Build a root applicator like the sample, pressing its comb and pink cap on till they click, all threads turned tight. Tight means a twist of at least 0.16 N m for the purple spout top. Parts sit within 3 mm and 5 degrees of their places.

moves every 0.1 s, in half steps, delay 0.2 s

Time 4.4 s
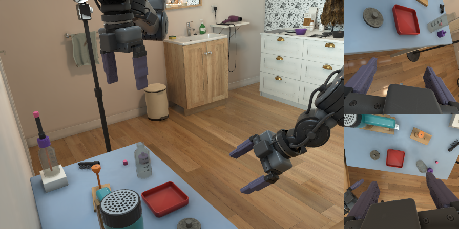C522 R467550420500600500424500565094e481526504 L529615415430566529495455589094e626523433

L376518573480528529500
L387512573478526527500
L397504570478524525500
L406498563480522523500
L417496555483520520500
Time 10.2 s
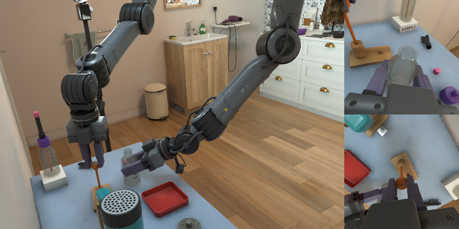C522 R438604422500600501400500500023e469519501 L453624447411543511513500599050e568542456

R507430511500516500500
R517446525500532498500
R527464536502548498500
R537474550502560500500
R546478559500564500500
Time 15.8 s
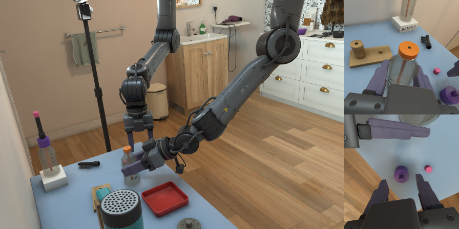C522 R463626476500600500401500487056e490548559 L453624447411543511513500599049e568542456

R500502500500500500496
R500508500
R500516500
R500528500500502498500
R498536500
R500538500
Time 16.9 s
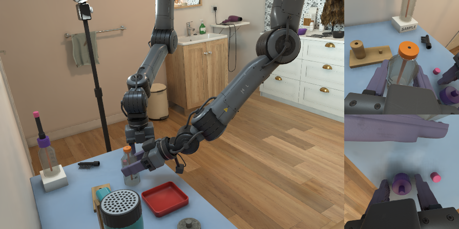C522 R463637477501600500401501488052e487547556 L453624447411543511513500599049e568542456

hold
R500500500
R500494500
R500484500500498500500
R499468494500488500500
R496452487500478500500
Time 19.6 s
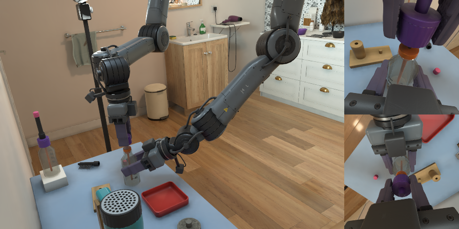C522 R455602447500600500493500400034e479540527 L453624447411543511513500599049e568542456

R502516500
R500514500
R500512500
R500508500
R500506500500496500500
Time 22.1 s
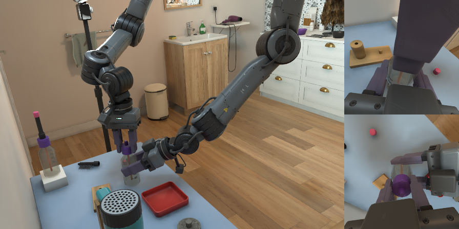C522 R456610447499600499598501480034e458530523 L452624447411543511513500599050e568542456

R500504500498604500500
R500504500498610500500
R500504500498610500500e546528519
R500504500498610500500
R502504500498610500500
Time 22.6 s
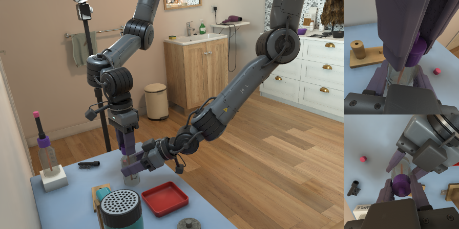C522 R456610447499600500551500414034e466535525 L452624447411543511513500599050e568542456

R500504500498610500500
R502504500498610500500
R500504500498610500500
R502504500498610500500
R500504500498610500500
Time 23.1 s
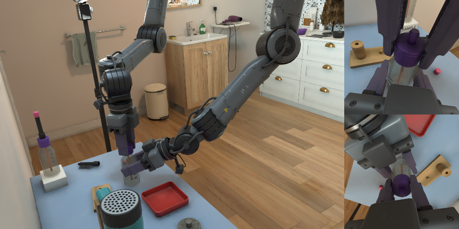C522 R456610447499600501454500411034e477540529 L452624447410543511513501599049e568542456

R500504498498610500500
R500504498498610502500
R500504498498610502500
R500504498498610502500
R500504498498608502500
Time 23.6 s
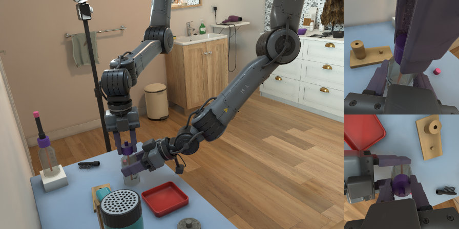C522 R456610447500600501401500483034e483542531 L452624447410543511513500599049e568542456

R500504498498610502500
R500504498498610502500
R500504498498610502500
R498504500498610502500
R498506500498602502510
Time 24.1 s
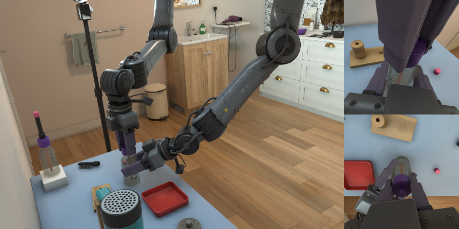C522 R456610446501600500443500582034e487542530 L452624447410543511513500599049e568542456

R498504500498564502509
hold
hold
hold
R502502498
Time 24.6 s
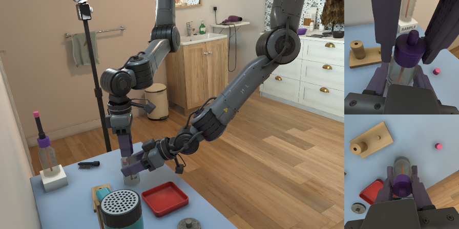C522 R456611447500600499498501600044e490541527 L452624447411543512513500599049e568542456

R500500498500494500500
R500500500500454500500
R500500500500412500500
R502500502502394500500
R500498500500390500500
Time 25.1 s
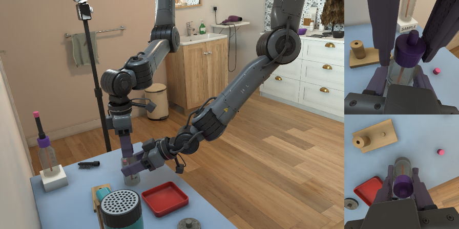C522 R456611446500600499474501597043e489542528 L452624447411543511513500599049e568542456

R500500500500390500500
R500502502500392500500
R498500500500392500500
R500498498500390500500
R500500500500390500500
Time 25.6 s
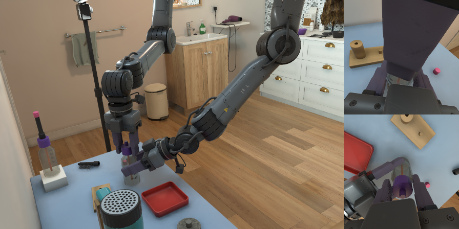C522 R456611447500600500404500526043e485543531 L453625447411543511513500599049e568542456

R500502502500392500500
R500500502500390500500
R500498500500390500500
R500500500502390500500
R500500500502392500500
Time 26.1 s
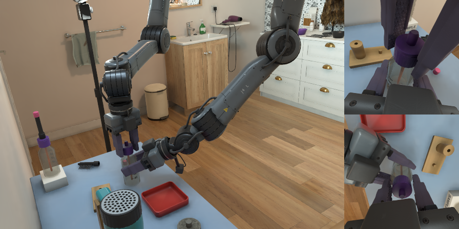C522 R456611447499600500429499429043e480542531 L452624447411543511513500599049e568542456

R500500498500392500500
R498500500500390500500
R498500500500390500500
R500500500500392500500
R500500500502392500500
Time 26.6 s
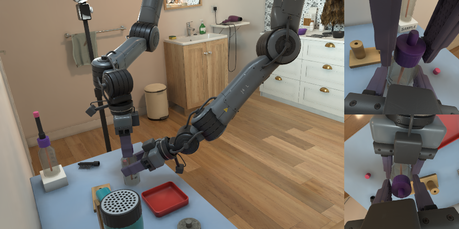C522 R456611447499600500526500404043e470538527 L452624447411543511513500599049e568542456

R500500500502398500460e464474485
R498498500500438500460
R500500500500480498460
hold
R500500498500500500490
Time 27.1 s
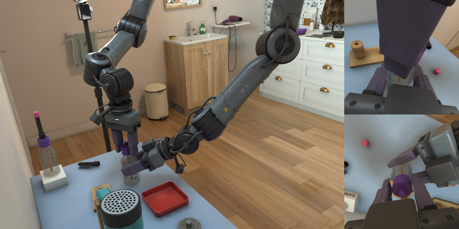C522 R455611447499600499587501452036e460532524 L452624447411543511513500599049e568542456

R502500500500500500490
R500500500500502500490
hold
R500500500500500500500
hold
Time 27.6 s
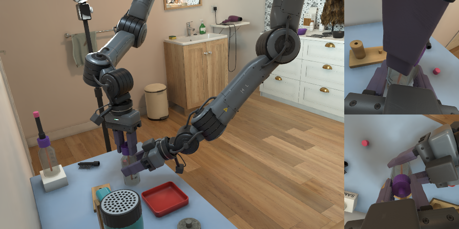C522 R456611447499600499587500452034e460532523 L452624447411543511513500599049e568542456

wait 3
R500500500500546500500
R500500500500594500500
R502502500500610500500e546528517
R502502500498610500500
R500500500498610500500
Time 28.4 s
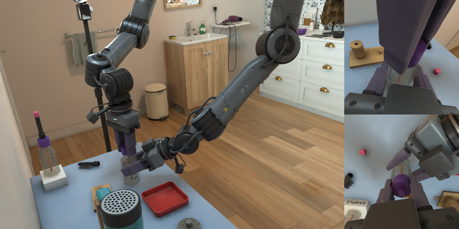C522 R456611447499600500566501425034e463534524 L452624447411543511513500599049e568542456

R500500500498610498500
R500500498498612498500
R502502498498610500500
R502502498498610500500
R500500498496610499500
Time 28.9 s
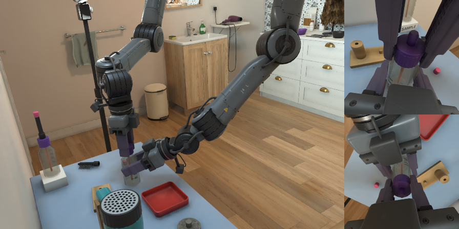C522 R456611447499600501478500402034e475540529 L453624447411543511513501599049e568542456

R500500498496610499500
R501502496498610500500
R501502496498610502500
R501500496496610501500
R498500498496610501500
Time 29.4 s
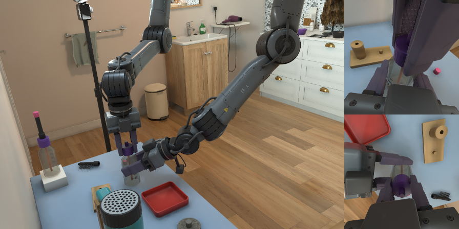C522 R456611447500600501402500480034e482542531 L453624447410543511513501599049e568542456

R499502496498610502500
R499502496498610502500
R499502496498610502500
R496502497498610502500
R496500497498602502510
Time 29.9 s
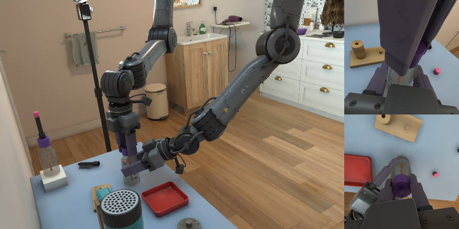C522 R456611447501600501434500575034e487542530 L453624447410543511513500599049e568542456

R496500497498564502509
hold
R498500498499504504500
R498500498
hold
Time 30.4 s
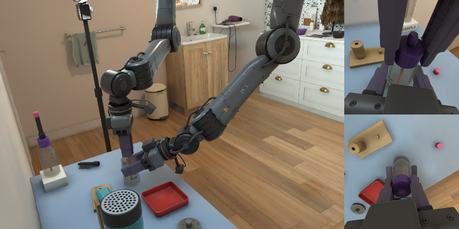C522 R456611447501600499498501600036e490541527 L452624447410543511513500599049e568542456

R500500500500490500500
R500500500500452500500
R500500500500412500500
R500500500500394500500
R500500500500390500500
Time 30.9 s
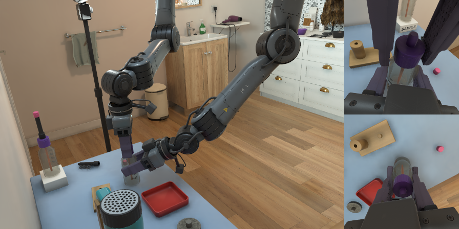C522 R456611446500600499483501599043e489542528 L453625447411543511513500599049e568542456

R500500500500390500500
R500500500502390500500
R498500500502390500500
R500500500500392500500
R500500502500392500500
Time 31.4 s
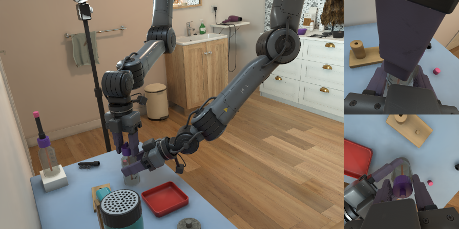C522 R456612447500600500407500536043e485542531 L453625447411543511513500599049e568542456

R500500502500390500500
R500500498500390500500
R500500498500392500500
R500500500502392500500
R500500502502390500500
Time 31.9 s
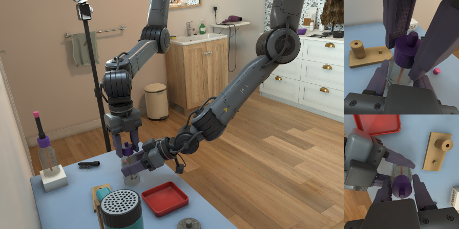C522 R456611446499600500422499437043e479541531 L452624447411543511513500599049e568542457

R500500500500390500500
R498500500500390500500
R498500500502390500500
R500500500502392500500
R500498500502392500500
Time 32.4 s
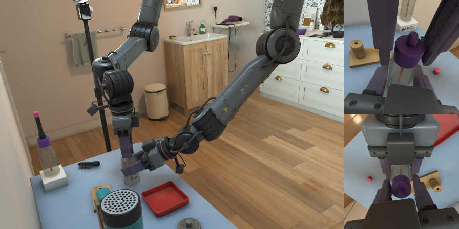C522 R456612447498600499516499401043e469537527 L452625447411543511513500599049e568542457

R500500500502400498460
R498500500500438498460
R500500500500478500460
R502500502500498500463
hold
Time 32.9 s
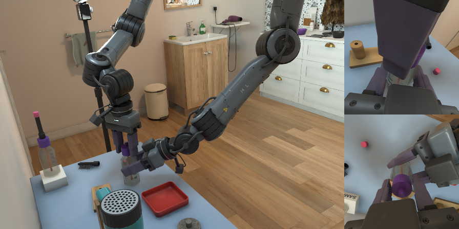C522 R455611446499600499587501451037e458530523 L452624447411543511513500599049e568542457

R500500500
hold
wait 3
R500500500500546500500e523516507
R500500500500592500500
R504502501500610498500
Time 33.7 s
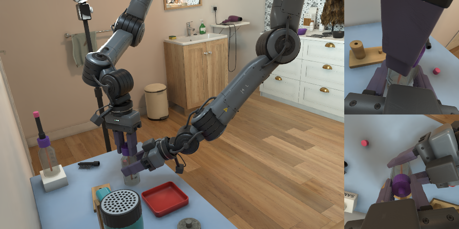C522 R456611447499600499587501451034e458530523 L452624447411543511513500599049e568542456

R502500500498612500500
R500500500498612500500
R502502500498612498500
R502500498498612498500
R502500498498612500500
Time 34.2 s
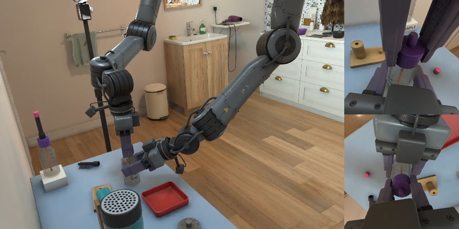C522 R456612447499600500509500400034e469537527 L453624447411543511513501599049e568542456

R502500498498612500500
R500500498498612500500
R501500496496612499500
R501500496496612499500
R501500496498612500500
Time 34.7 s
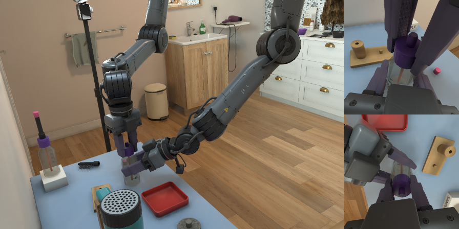C522 R456612447499600501418500443034e479541530 L453624447410543511513501599049e568542456

R501500496498612500500
R499500496496610501500
R499500496496610501500
R499500496498612502500
R499500496498610502500
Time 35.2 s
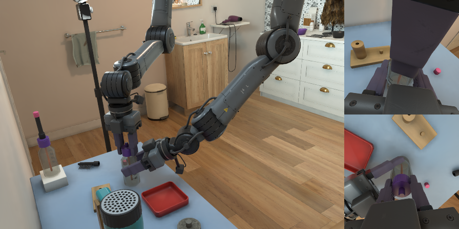C522 R456612447500600501409500542034e485542531 L453624447410543511513501599049e568542456

R497500495498594502500
R496500497498576502500
R497500495498558502500
R497500495498544502500
R497500495500528502500
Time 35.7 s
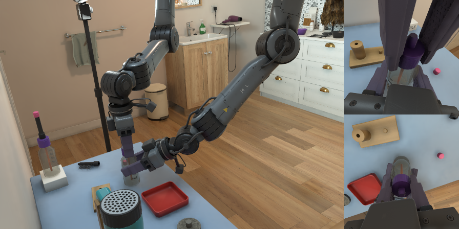C522 R456612447501600500477500597034e489542529 L452624447411543512513500599050e568542456

hold
L498500500500496500500
hold
R498500498498504502500
hold
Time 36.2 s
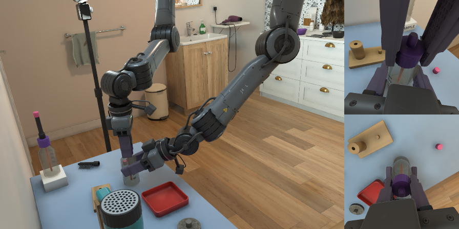C522 R456612447500600500496500600034e489541527 L453625447411543514515500599049e567541455

L500500502
R500500498498504500512
hold
R501500496500502502500
hold
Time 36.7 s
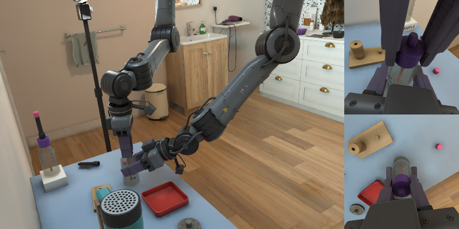C522 R456612447500600500497500600034e489542528 L452625447411544513514500599049e567542456

hold
R498500500498502500500
R500498500
R500490500
R500478498
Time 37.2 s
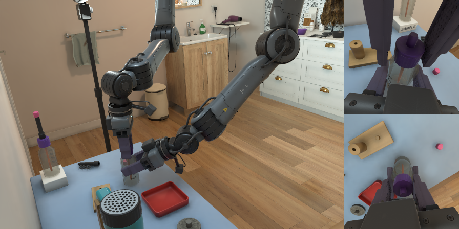C522 R456612446500600499498501600046e489541527 L452625447411543512513500599049e568542456

R500462500
R498446502
R491440507502502502500
R480442513501506504485
R461468531503510507500
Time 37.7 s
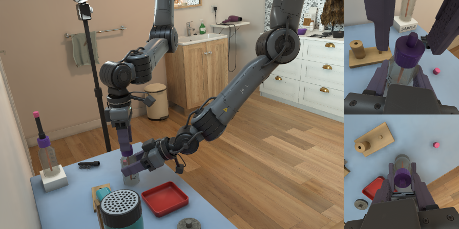C522 R456604447500600499498501600046e487542529 L452625447411543512513500599049e568542456

R443502546505512509500
R432542555505514511500
R427570558505514511500
R425584560503512508500
R425584558503510508500
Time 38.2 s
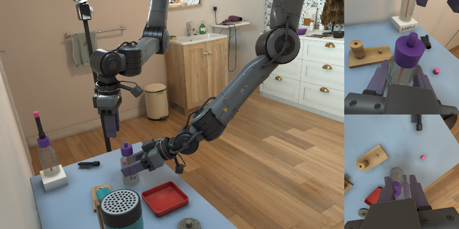C522 R444600456493600502508498600031e480543536 L452624447411543512513500599049e568542456

R429582557503508508500
R434574551501506506500
R452556538499504504500
R471536522499502504500
R486518510
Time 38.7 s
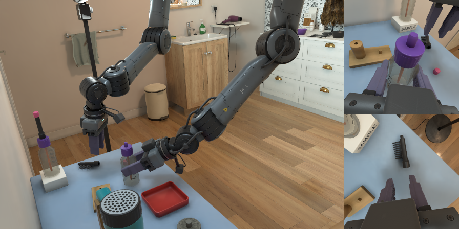C522 R424622472486599506517496598031e480544538 L452625447411543512513500599049e568542456

hold
hold
hold
R500500502496502501500
R499500504490502501500
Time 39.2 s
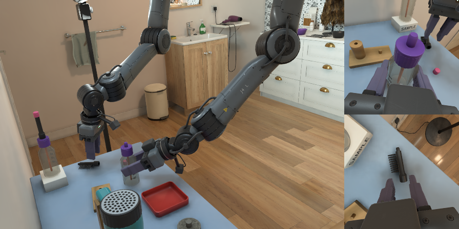C522 R420627475485599506518497598031e480544538 L452625447411543512513500599049e568542456

R501504508484500502500
R499510508479500505500
R497520506483502504500
R496528501490502503500
R494530497
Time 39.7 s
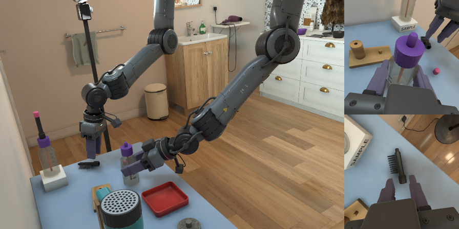C522 R420629476483598493519510598031e486545541 L452625447411543512513500599049e568542456

R494530497498500500500
R494524497
R496516497500500500469
hold
hold
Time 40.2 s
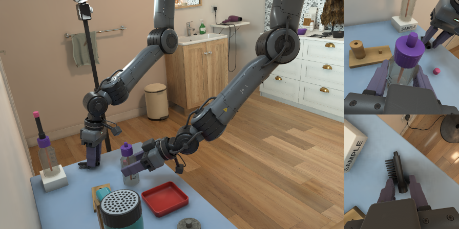C522 R418636476482598490519513597031e487545539 L452625447411543512513500599049e568542456

hold
hold
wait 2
R500492500
R500482500
R503466496495496503500
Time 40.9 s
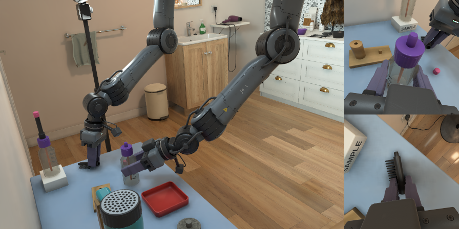C522 R418637476482598490519513597017e486545538 L452625447411543512513500599049e568542456

R507452493489490507500
R514444484480480515500
R518438476470472524500
R522436471465464533500
R525432469464460539500
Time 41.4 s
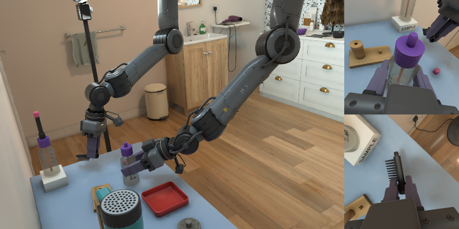C522 R420626474478595480510522597017e494546545 L452624447411543512513500599049e568542456

R527432469464458541500
R527432469465456544500
R526432471467458546500
R531434470469458546500
R537444467469458548500
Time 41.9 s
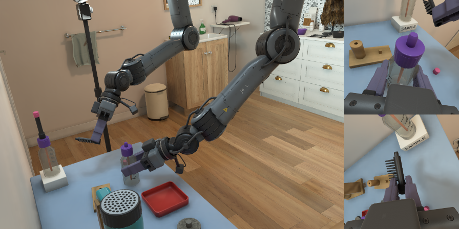C522 R426608466462572441463547581017e509546560 L452625447411543512513500599049e568542456

R544454464469460548500
R552470463467462548500
R558482460467464550500
R563488458465466550500
R562490460463468547500
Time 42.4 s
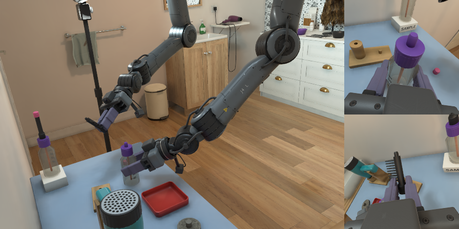C522 R437594457466533412419538545017e506546573 L452625447411543512513500599049e568542456

R557500466462472543500
R548508473462476539500
R533510482470482528500
R518510490479488517500
R508508497491494509500
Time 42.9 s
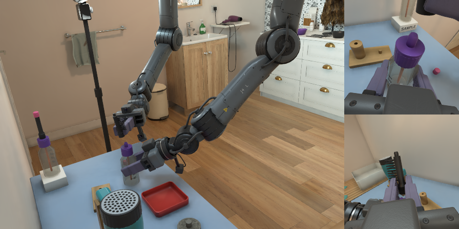C522 R454593447488489401401507511017e490547567 L452625447411543512513500599049e568542456

hold
hold
hold
R500502500
R500508502
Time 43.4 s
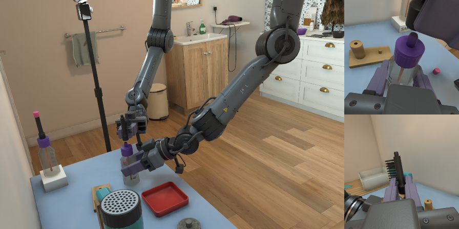C522 R456595446495480402400500505017e483547561 L452625447411543512513500599049e568542456

R498514502
R498516502
R498516502
R500518502
R500516500502500500500
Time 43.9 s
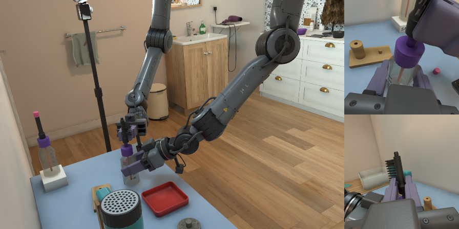C522 R455597446495479402400500505017e482547559 L452625447411543512513500599049e568542456

R500518500
R502520502
R502522502506500499500
R502526502
R502528502
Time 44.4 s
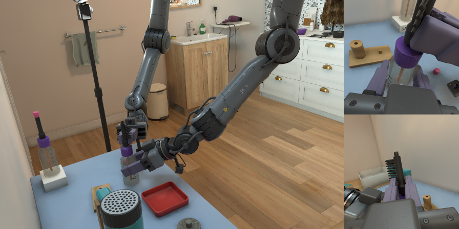C522 R455600446495478403400500505017e480546556 L452625447411544512513499599049e568542456

R502524502
R502524502
hold
R502522502510502499500
R501520504
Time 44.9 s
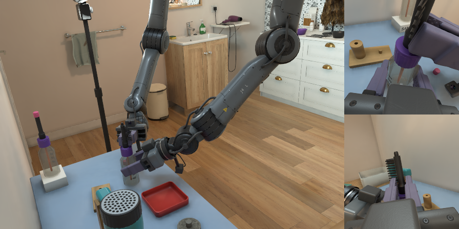C522 R455601446495477403400500505017e479546554 L452624447411544512513499599049e568542456

R503516505
R501510504506500501500
R501502504504500501500
R502498502
R502496502
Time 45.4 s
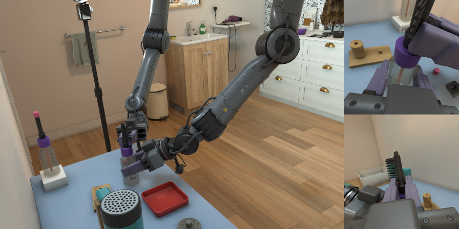C522 R455601446495478403400500505017e480546555 L452625447411543512513500599049e568542456

R500496500498500500500
R500496500498500500500
hold
hold
R500498500500500500513
